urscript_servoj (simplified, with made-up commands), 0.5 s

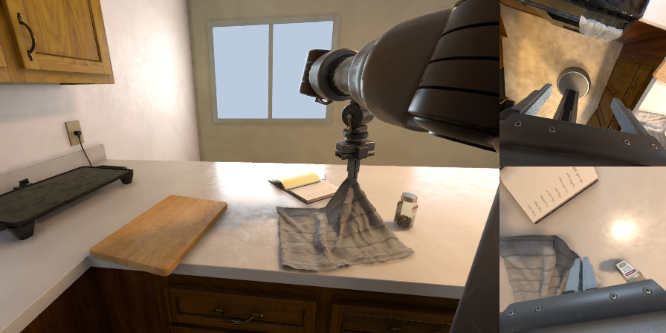R joints 104 76 87 62 78 8 25, -28 -835 141, -5 -5 -100, -96 -26 6, 3. L joints 149 -11 -128 91 -33 56 -158, 455 -45 405, 0 0 -100, 0 -100 0, 110. Torso joints 866. Camera 249 -50 432, 9 -95 -31, -100 -8 -2
right: servoj([1.8236, 1.3276, 1.5182, 1.0880, 1.3580, 0.1365, 0.4392])
right: rq_move(248)
left: servoj([2.5945, -0.1957, -2.2422, 1.5925, -0.5736, 0.9762, -2.7572])
left: rq_move(0)
set_torso([0.866])

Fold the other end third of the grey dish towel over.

right: servoj([2.0580, 1.1077, 1.5503, 1.2362, 1.2116, 0.3037, 0.8495])
right: rq_move(241)
left: servoj([2.5964, -0.1964, -2.2403, 1.5918, -0.5743, 0.9775, -2.7561])
